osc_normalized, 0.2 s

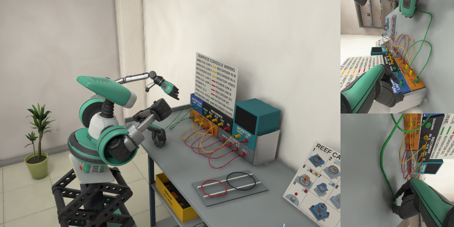R 401 -21 12, -20 -71 -68, 94 -33 7, 8, tips 12 31 124, 15 63 125, 7 44 74, -10 40 66, -21 39 60. L 656 243 174, 73 -8 -68, 11 99 0, 13, tips 15 -27 124, 15 -67 126, 6 -44 74, -10 -41 66, -21 -39 60. Base. Camera -251 -1397 948, 42 80 -43, 89 -46 0

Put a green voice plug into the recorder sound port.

[0.000, 0.000, 0.000, 0.000, 0.000, 0.000, 1.00, -0.016, 0.025, -0.003, 0.003, -0.021, 0.001, 0.000, 0.000, 0.000, 0.000, 0.000, 0.000, 0.000, 0.000, 0.000, 0.000, 0.000, 0.000, 0.000, 0.000, 0.000, 0.73, 0.000, 0.000, 0.000, 0.000, 0.000, 0.000, 0.000, 0.000, 0.000, 0.000, 0.000, 0.000, 0.000, 0.000, 0.000, 0.000, 0.000, 0.000]
